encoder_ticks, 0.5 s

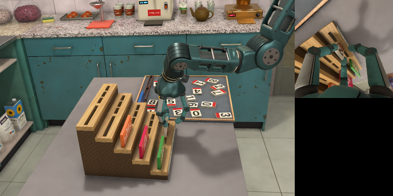R joints -31 18 84 -34 -92 -103, 465 181 78, -2 10 -99, -66 74 9, 36, tips 0 -28 153, 19 11 151, -25 14 152. Torso joints 833. Base. Camera 179 1066 644, 34 -82 -46, -93 -35 -6
1690,2254,3000,1666,1003,874,36,0,-28,153,19,11,151,-25,14,152,833,0,0,2048

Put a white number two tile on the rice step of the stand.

1644,2283,2919,1591,1000,916,21,0,-25,152,19,11,151,-20,13,150,833,0,0,2048
